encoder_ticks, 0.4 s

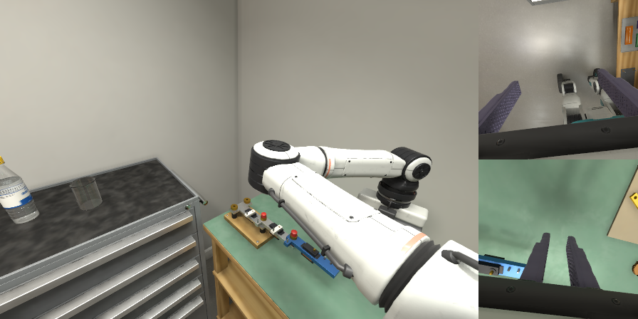R joints 92 10 93 113 88 88 -39, 205 -565 114, 0 5 -100, -99 -10 -1, 28. L joints 125 39 -99 102 -61 98 -117, 409 163 319, 0 0 -100, 0 -100 0, 128. Torso joints 409. Base. Head -40 25. Camera 141 -59 561, 70 -58 -42, -64 -77 0
3097,2164,3108,3335,3049,3052,1605,28,3472,2488,926,3206,1360,3160,719,128,409,0,0,2048,1594,2333

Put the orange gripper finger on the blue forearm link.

3087,2268,3113,3363,3052,3051,1832,28,3472,2488,926,3206,1360,3160,719,128,409,0,0,2048,1595,2333
